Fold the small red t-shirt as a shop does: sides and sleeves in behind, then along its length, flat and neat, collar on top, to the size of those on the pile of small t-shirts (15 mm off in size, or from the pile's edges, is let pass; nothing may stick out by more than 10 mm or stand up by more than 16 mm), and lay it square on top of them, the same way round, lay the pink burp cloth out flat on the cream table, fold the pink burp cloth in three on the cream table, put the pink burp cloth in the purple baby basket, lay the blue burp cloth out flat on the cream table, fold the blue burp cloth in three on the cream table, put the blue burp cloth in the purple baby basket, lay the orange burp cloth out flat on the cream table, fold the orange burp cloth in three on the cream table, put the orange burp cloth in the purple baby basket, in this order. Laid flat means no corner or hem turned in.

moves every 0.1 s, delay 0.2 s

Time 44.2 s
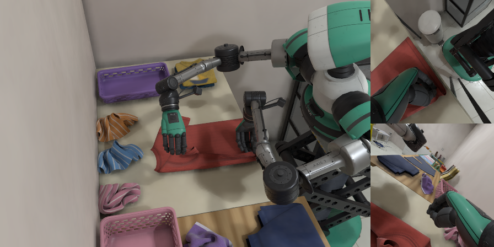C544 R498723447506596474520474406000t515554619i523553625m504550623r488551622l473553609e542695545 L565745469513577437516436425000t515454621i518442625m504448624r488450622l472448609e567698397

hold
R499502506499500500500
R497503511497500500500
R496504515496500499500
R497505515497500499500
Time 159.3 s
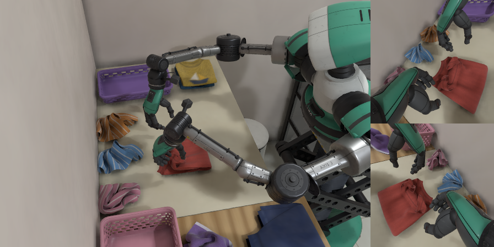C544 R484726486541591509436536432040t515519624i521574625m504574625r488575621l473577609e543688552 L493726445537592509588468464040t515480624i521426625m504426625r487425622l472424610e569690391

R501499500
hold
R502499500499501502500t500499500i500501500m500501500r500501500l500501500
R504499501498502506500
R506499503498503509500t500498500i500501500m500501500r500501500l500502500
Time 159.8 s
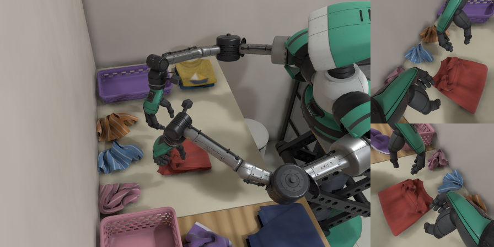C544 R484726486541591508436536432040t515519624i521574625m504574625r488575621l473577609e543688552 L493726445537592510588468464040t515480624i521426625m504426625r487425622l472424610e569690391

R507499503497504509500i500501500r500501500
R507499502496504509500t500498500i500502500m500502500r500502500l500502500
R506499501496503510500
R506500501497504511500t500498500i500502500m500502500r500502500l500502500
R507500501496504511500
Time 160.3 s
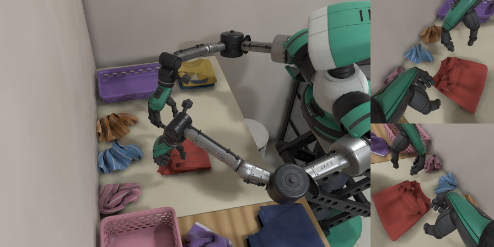C544 R487726487527596501427521434044t515517624i521576625m504576625r488577621l473579610e547691562 L493726445537592510588468464040t515480624i521426625m504426625r487425622l472424610e569690391

R507500501495504512500t500498500i500502500m500502500r500502500l500502500
R507500501495505513500
R507501500496505514500t500498500i500502500m500502500r500502500l500502500
R507501500496505514500i500502500
R506501499495505514500t500497500i500503500m500502500r500503500l500502500
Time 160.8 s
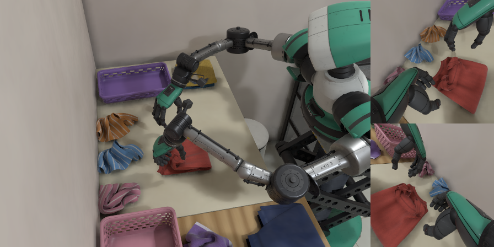C544 R489726487505599491420498440049t515515624i521579625m504579625r488579621l473582610e555693574 L493726445537592510588468464040t515480624i521426625m504426625r487425622l472424610e569690391

R505502499495505514500i500502500r500502500e515501515
R505503499495504514500t501497500i500502500m500503500r500503500l500502500
R505502499495504513500
R504503498495504513500t500498500i500502500m500502500r500502500l500502500
R503503497495505513500
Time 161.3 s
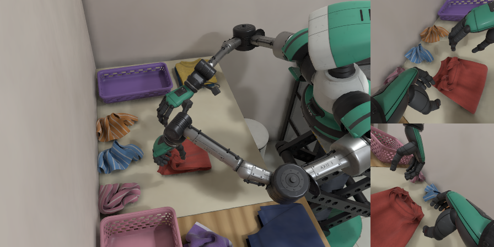C544 R491727486478596482419472448055t515512624i521582625m504582625r487583621l472585610e563694582 L493726445537592510588468464040t515480624i521426625m504426625r487425622l472424610e569690391

R503503497496504511500t500498500i500502500m501501500r500501500l500501500
R502504497498503508500
R501507496499501505500m500501500
R501512495
R501516494
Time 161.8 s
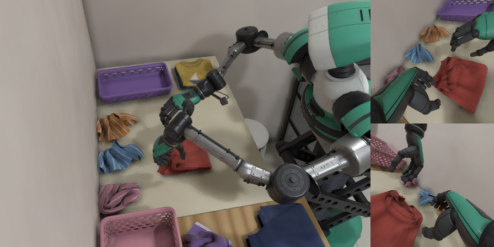C544 R492728484460589477423454456060t515509624i521584625m504584625r487584621l472586610e567698584 L493726445537592510588468464040t515480624i521426625m504426625r487425622l472424610e569690391

R500518494
R499514494
R497508496
R496503497
R495501496
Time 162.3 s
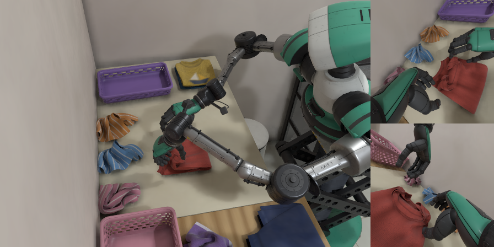C544 R492736481459588477424453456060t515509624i521584625m504584625r487584621l472586610e567703582 L493726445537592509588468464040t515480624i521426625m504426625r487425622l472424610e569690391

R494501496
R493500496
R494499496
R494499496
R495499496
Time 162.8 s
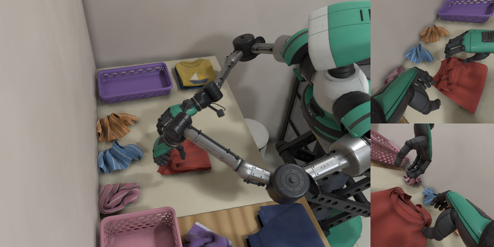C544 R489737479459588477424453456060t515509624i521584625m504584625r487584621l472586610e565705579 L493726445537592509588468464040t515480624i521426625m504426625r487425622l472424610e569690391

R495498496
R496498498
hold
hold
hold
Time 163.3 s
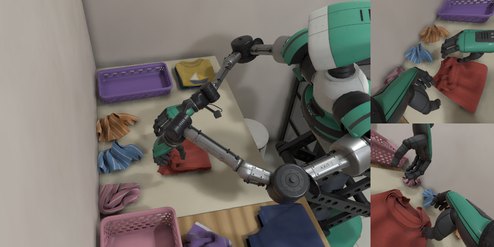C544 R486736477459588477424453456060t515509624i521584625m504584625r487584621l472586610e563705577 L493726445537592510588468464040t515480624i521426625m504426625r487425622l472424610e569690391

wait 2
R501500499
R501501497
R501502496e497500497
R501502495e496500497
R500501494e496501496
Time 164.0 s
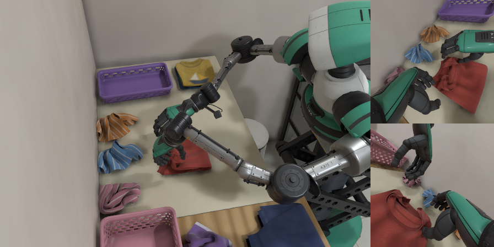C544 R487736477459588477424453456060t515509624i521584625m504584625r487584621l472586610e563706577 L493726445537592509588468464040t515480624i521426625m504426625r487425622l472424610e569690391

R500501494
R500499493
R499499493
R497498492
R497497493
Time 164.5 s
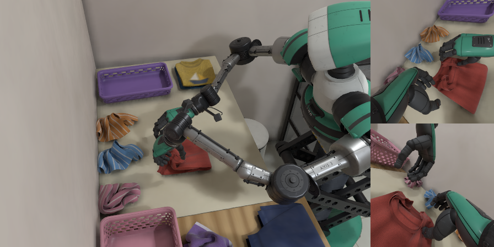C544 R487737474459588477424453456060t515509624i521584625m504584625r487584621l472586610e561706575 L493726445537592510588468464040t515480624i521426625m504426625r487425622l472424610e569690391

R497495494500501500500
R497494495
R497493495
R496493497
R495493498
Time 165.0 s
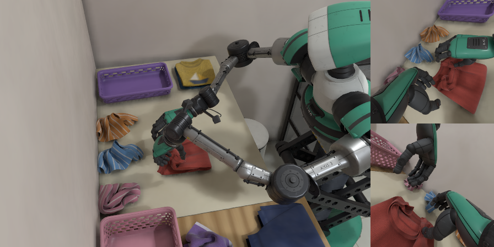C544 R485735470459588477423453456060t515509624i521584625m504584625r487584621l472586610e558707571 L493726445537592509588468464040t515480624i521426625m504426625r487425622l472424610e569690391

R495494499
R495495499
R495496499
R495497499
R494497499499500500500
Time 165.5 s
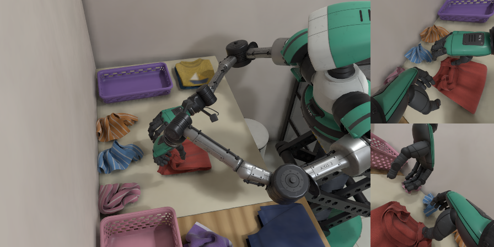C544 R483732469459588477423453456060t515509624i521584625m504584625r487584621l472586610e557706569 L493726445537592509588468464040t515480624i521426625m504426625r487425622l472424610e569690391

R495497499
R497498499
hold
hold
hold
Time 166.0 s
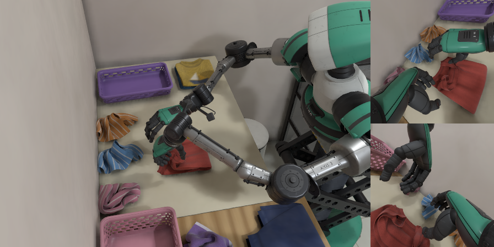C544 R480731468459588477423453456060t515509624i521584625m504584625r487584621l472586610e556706568 L493726445537592510588468464040t515480624i521426625m504426625r487425622l472424610e569690391

R500492504502497498500t500503500i500499500r500498500l500498500 L503499501500500503500
R500484508503495495500t500508500i500496500m500498500r500495500l500495500 L506499501499499507500t500499500i500501500m500501500r500501500
R500480512503494494500t500505500i500495500m500495500l500497500 L509498501499499509500
R501482513503494494500t500505500i500495500r500495500l500497500 L509499501500499509500l500501500
R501486515503493494500i500495500m500495500l500497500e501480510 L509499502500499509500t500499500m500501500r500501500
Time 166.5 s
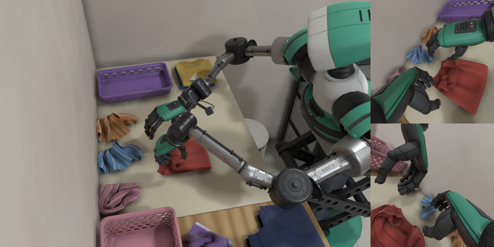C544 R480727470464590477424457452054t515514624i521582625m504583625r487581621l472583610e555703569 L494726445531595509590474465039t515480624i521427625m504426625r487426622l472424610e570691388

R502492516503493495500i500499500m500499500r500497500l500496500 L509499502500499510500r500501500
R504496519502493497500t500509500i500496500m500498500r500498500 L509499502500499510500t500495500i500503500m500501500r500501500l500501500e512502483
R507499521501493499500t500503500m500496500r500497500l500498500 L509500501500499511500t500498500i500502500m500502500r500502500
R508500522500493500500t500503500m500498500r500498500l500498500 L509499501499499511500t500497500i500502500l500502500
R510501523500493500500t500499500i500498500m500498500r500498500l500499500 L510500502499499512500t500501500m500502500r500502500
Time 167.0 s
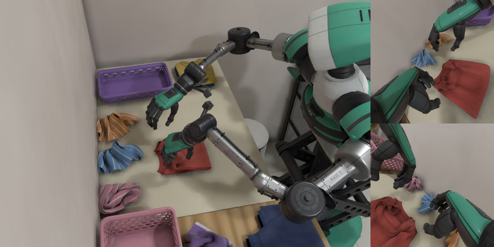C544 R481723479473594479427466440042t515520624i521576625m504578625r487577621l472578610e557694576 L498726446513599509594491467034t515477624i521429625m504427625r487427622l472425610e576694379

R512502523500494500500t500501500i500499500l500498500 L509500502499499513500
R513503523500494500500t500505500i500497500m500498500r500498500 L509500502500499513500t500501500r500501500l500502500
R513504521500494500500t500499500i500499500m501500500 L509500501500499513500t500495499i500503499
R512505520500495499500t500504500i500497500m500498500l500498500 L508501501500499513500t500499500i500501500m500501500
R512506519500495499500t500499500i500499500m500497500r500499500 L507501502501499513500t500497500i500502500
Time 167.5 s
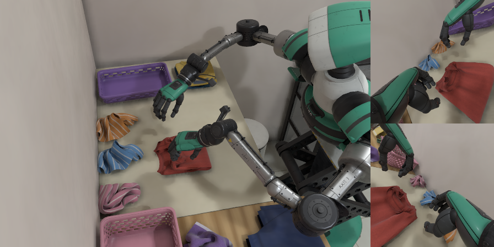C544 R487724492475594476435465432035t515523624i521572625m504575625r487574621l472576610e566691586 L502726446489599507594513469032t515477624i521430625m504430625r487429622l472427610e583697372

R511506517500496500500 L507502503502498513500t500501500i500499500
R507503511500498500500i500501500 L506504504503498513500t500501500
R503501504t500499500 L506506505504498513500i500499500
L505507505504497512500
L504508506504498512500
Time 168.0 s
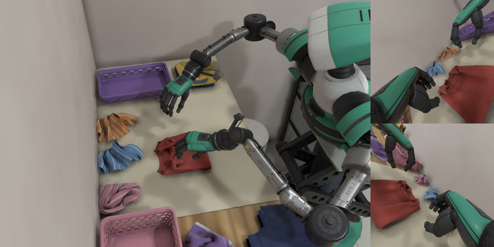C544 R492726500477594474439465429034t515522624i521571625m504572625r488572621l472574610e574688592 L505727448465593509589536473030t515475624i521431625m504431625r487430622l472428610e591702367

L503508507503498511500e510515501
L503509506503498511500e509515502
L502509505503498511500
L501511504503498509500
L500510503502499507500
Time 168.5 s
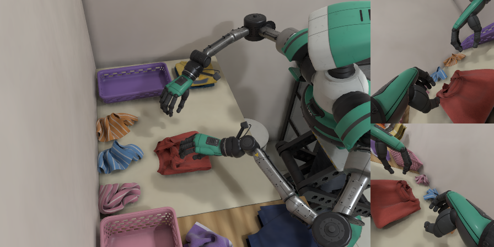C544 R492726500477594474439466429035t515522624i521572625m504572625r488572621l472574610e574688592 L506731451446583513580556479030t515476624i521430625m504431625r487430622l472428610e597711368

L499511502501499504500
L497513501
L495514500
L495509500
L496503500
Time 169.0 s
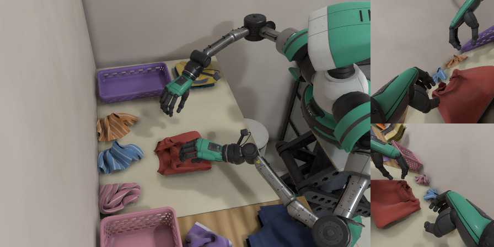C544 R492726500477594474439466429035t515522624i521572625m504572625r488572621l472574610e574688592 L504737452439578513576563482030t515476624i521430625m504431625r487430622l472428610e600718370

L495500500
L495499500
L495499500
L495500500
L495500500
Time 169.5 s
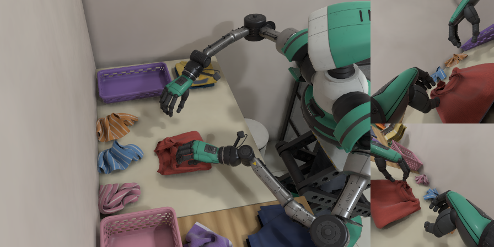C544 R492726499477594474439466429035t515522624i521572625m504572625r488572621l472574610e574688592 L502738452439578513576563482030t515476624i521430625m504431625r487430622l472428610e599719371

L496500500
hold
L499499500
hold
hold
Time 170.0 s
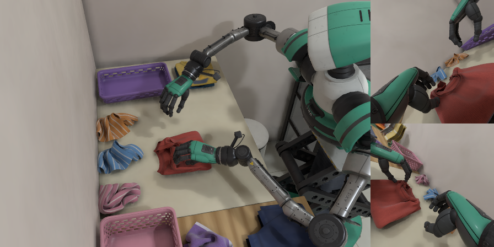C544 R492726499477594474439466429035t515522624i521572625m504572625r488572621l472574610e574688592 L500738452439578513576563482030t515476624i521430625m504431625r487430622l472428610e598719372

L500501501
L499502501
L498503500
L497502500
L496500500
L496499500
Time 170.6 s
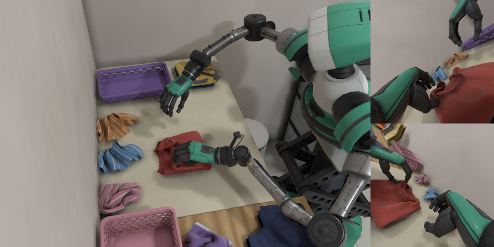C544 R492726499477594474439466429035t515522624i521572625m504572625r488572621l472574610e574688592 L499739453439578513576563482030t515476624i521430625m504431625r487430622l472428610e598719372

L496499500
L496499500
L496499500e497497501
L496500500e497497500
hold
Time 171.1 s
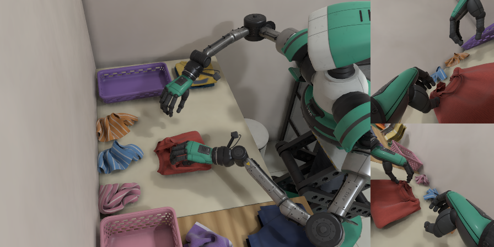C544 R492726499477594474439466429035t515522624i521572625m504572625r488572621l472574610e574688592 L497739453439578513576563482030t515476624i521430625m504431625r487430622l472428610e597719373

hold
hold
L500499500
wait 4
L500499501500502499500
L500499501499504497500
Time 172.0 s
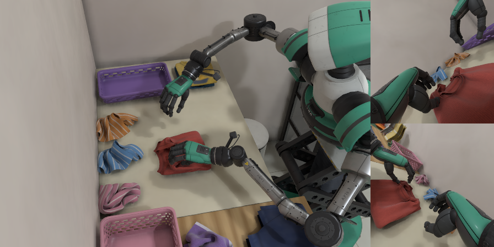C544 R492726499477594474439466429035t515522624i521572625m504572625r488572621l472574610e574688592 L496739453439578513576563482030t515476624i521430625m504431625r487430622l472428610e596719374

L500499501498504495500
L500499501498505494500
L499499501497505493500
L499500500497505493500
L499499501498505493500
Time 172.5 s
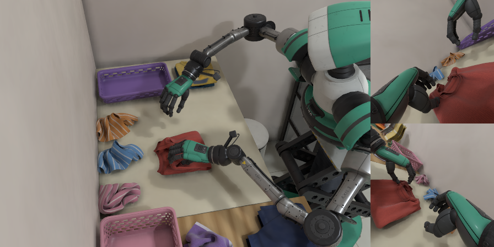C544 R492726499477594474439466429035t515522624i521572625m504572625r488572621l472574610e574688592 L496739453446583515579556475030t515476624i521430625m504431625r487430622l472428610e594715372

L499499501498505493500
L500499501498505494500
L500500501498504495500
hold
L500499501500501499500
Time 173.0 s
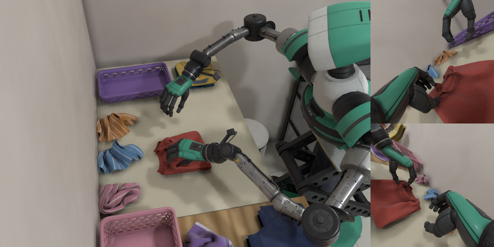C544 R492726500477594474439466429035t515522624i521572625m504572625r488572621l472574610e574688592 L496740454458589516582545466030t515476624i521430625m504431625r487430622l472428610e590707371

hold
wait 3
Lt500498500i500502500m500503500r500503500l500503500
L501500499i500501500m500501500r500506500l500506500
L502500499t500493499i500503500m500502500
L502500499t500497500i500504500m500504500
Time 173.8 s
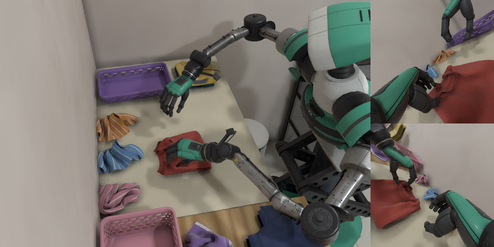C544 R492726499477594474439466429035t515522624i521572625m504572625r488572621l472574610e574688592 L496740454459590516583544464028t515475624i521431625m504432625r487431622l472430610e589706371

L502500499t500497500i500504500m500505500r500504500l501504500
L502501499t500498501i500504500m500505500r500504500
L502501499t500497500i500504500m500505500r500505500l500505500
L502501499t500497500i500504500m500505500r500504500
Lt500496500i500505500m500505500r500506500l500505500
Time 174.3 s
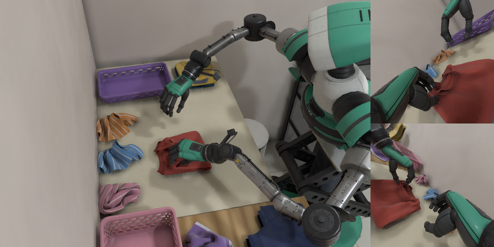C544 R492726499477594474439466429035t515522624i521572625m504572625r488572621l472574610e574688592 L497740454459590516583544464018t515470624i521437625m504438625r487439622l473437610e590706370

L502500499t500496500i500505500m500505500r500506500l500506500
L502501499t500496500i500505500m500505500r500506500l500506500
Lt500496500i500505500m500505500r500506500l500506499
Lt500496500i500505500m500506500r500506500l501506499
Lt499496500i500505500m500506500r500505500l501505500
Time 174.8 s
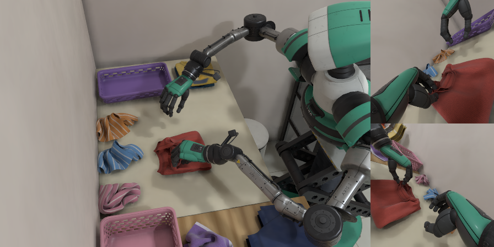C544 R492726499477594474439466429035t515522624i521572625m504572625r488572621l472574610e574688592 L498741453459590516583544464005t516464624i521444625m504445626r487447622l472445610e590706370

Lt499495500i500506499m500506499
Lt500494499i500507498
Lt500492499
Lt500491497m500503498
L500499500t501485495i499508497m501505498
L500497500499499499500t502479492i498512496m501507497
L499495499499498497500
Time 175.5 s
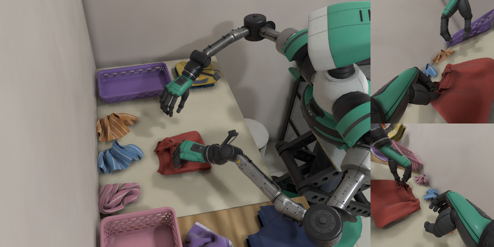C544 R492726499477594474439466429035t515522624i521572625m504572625r488572621l472574610e574688592 L498741453459590516583544464000t515462626i522448626m504451626r487453622l473451610e590706370

L498493499498497496500
L498493499498496495500t502479492i499512495
L498493499498496495500
L497493499498496494500e490490505
L496493499498495494500e489489506
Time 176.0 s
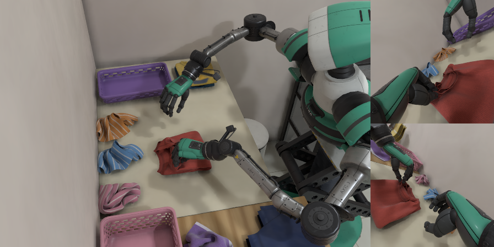C544 R492726499477594474439466429035t515522624i521572625m504572625r488572621l472574610e574688592 L497738453464592513586538467000t515462625i520449626m504452626r487453622l473451609e588704371

L496493499498495494500
L496494499498495493500
L496493498498495493500
L496494499498496494500
L496495498498496494500
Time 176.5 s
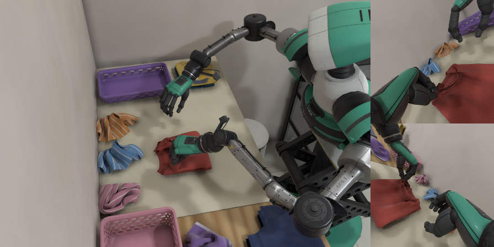C544 R492726500477594474439466429035t515522624i521572625m504572625r488572621l472574610e574688592 L495735452474596507593527474000t515461625i520448626m504452626r487453622l473451609e583699374

L497496499499496495500
L497496499499497495500
L497497499498497495500
L497497499499497496500
hold
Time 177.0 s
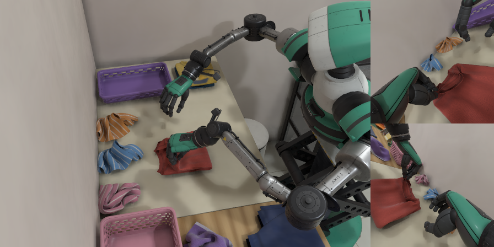C544 R492726499477594474439466429035t515522624i521572625m504572625r488572621l472574610e574688592 L494733451484599503597516480000t515461625i520448626m504452626r487453622l473451609e578696377

L500498500
L500499500499500500500
hold
L500500500500500500500
hold
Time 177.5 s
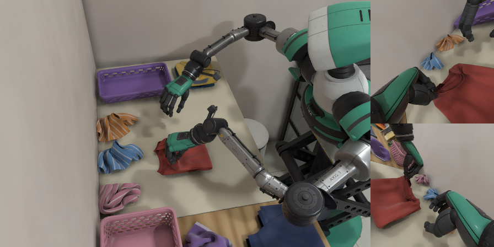C544 R492726499477594474439466429035t515522624i521572625m504572625r488572621l472574610e574688592 L493732451488599502598513482000t515461625i520448626m504452626r487453622l473451609e577695379

hold
L500498500500499499500
L500496500500498497500
L499494499499497496500
L499494499499497496500
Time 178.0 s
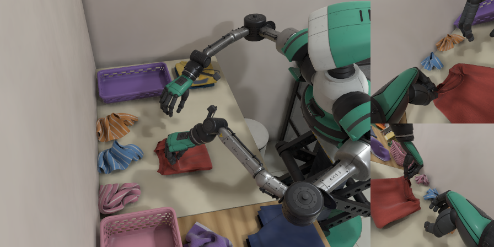C544 R492726499477594474439466429035t515522624i521572625m504572625r488572621l472574610e574688592 L493732450488599501598512483000t515461625i520448626m504452626r487453622l473451609e577695379

L499494500500497496500
L499494499500497496500
L499494498499497496500
L499494499499496495500
L499493499499496495500
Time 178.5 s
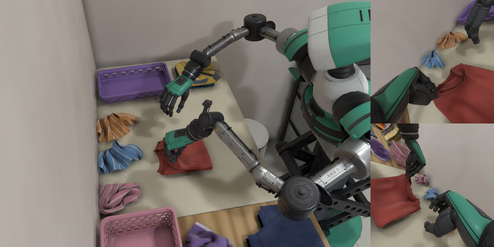C544 R492726499477594474439466429035t515522624i521572625m504572625r488572621l472574610e574688592 L493729450495600501599505488000t515461625i520448626m504452626r487453622l473451609e574693382

L499493499499496495500
L499493499500496495500
L499494499500496495500
L499494499500497496500
L499495499500497496500
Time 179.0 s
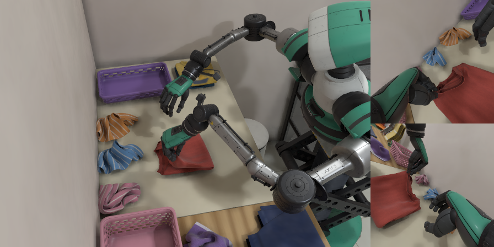C544 R492726500477594474439466429035t515522624i521572625m504572625r488572621l472574610e574688592 L492726449505600500600495495000t515461625i520448626m504452626r487453622l473451609e571690385

L499495498500497496500
L499496498500497496500
L500496499499497496500
L499496499499498497500
hold
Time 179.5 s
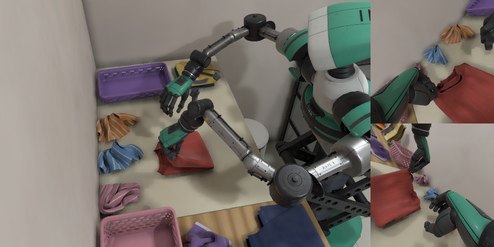C544 R492726499477594474439466429035t515522624i521572625m504572625r488572621l472574610e574688592 L492724449512599500599488501000t515461625i520448626m504452626r487453622l473451609e569688388

hold
hold
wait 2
L500500501
hold
hold
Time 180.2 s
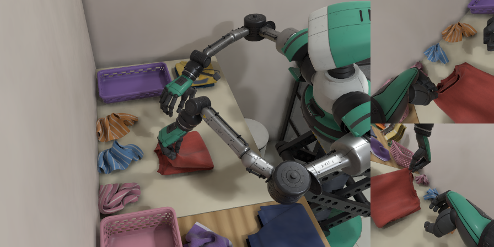C544 R492726499477594474439466429035t515522624i521572625m504572625r488572621l472574610e574688592 L492723448515599500599485503000t515461625i520448626m504452626r487453622l473451609e569687390

hold
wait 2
L499502499501500498500
L497504498501499497500
L495505498500499497500
L495505498500500497500
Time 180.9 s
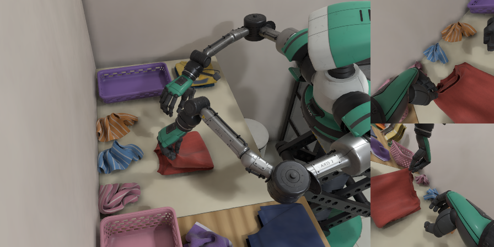C544 R492726499477594474439466429035t515522624i521572625m504572625r488572621l472574610e574688592 L492724448517599501599483503000t515461625i520448626m504452626r487453622l473451609e568687390

L495505498500500497500
L495506499500500496500
L495506499500500496500
L494507498500500496500
L494507498500500496500
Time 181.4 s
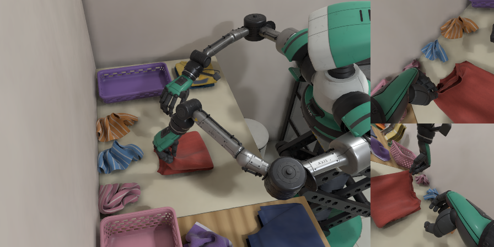C544 R492726499477594474439466429035t515522624i521572625m504572625r488572621l472574610e574688592 L489727448524597501597476503000t515461625i520448626m504452626r487453622l473451609e567688394

L494508498500500496500
L494508498500500495500
L494509498500500495500
L494509499500500496500
L495509499500500496500
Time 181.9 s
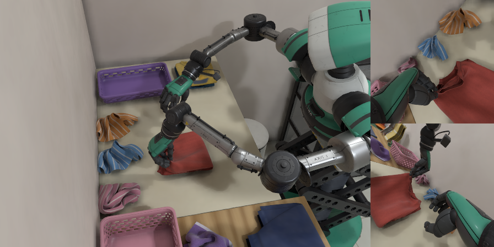C544 R492726499477594474439466429035t515522624i521572625m504572625r488572621l472574610e574688592 L486731446532595501595468503000t515461625i520448626m504452626r487453622l473451609e565688399

L495508499500500496500
L496508499500500496500
L496508499500500496500
L497508499500500496500
L498507500500500497500
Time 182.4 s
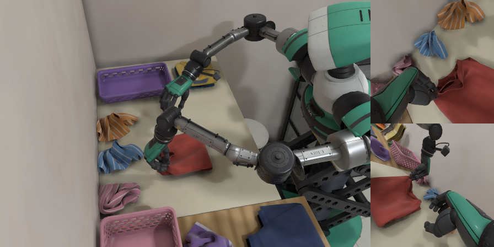C544 R492726499477594474439466429035t515522624i521572625m504572625r488572621l472574610e574688592 L484736446540592501592460503000t515461625i520448626m504452626r487453622l473451609e563688406

L498506500499500497500
L498506499499500497500
L499506500500500497500
hold
L500501500
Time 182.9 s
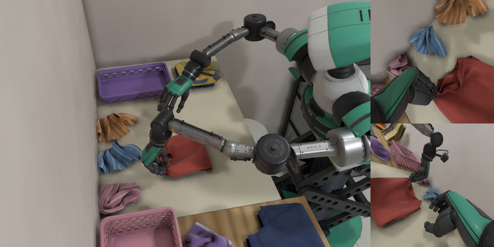C544 R492726500477594474439466429035t515522624i521572625m504572625r488572621l472574610e574688592 L483740445546589501589454503000t515461625i520448626m504452626r487453622l473451609e562687414

hold
hold
L501495501500501501500
L503490503500502503500
L504487503500502504500
L505487503500503504500e501496484
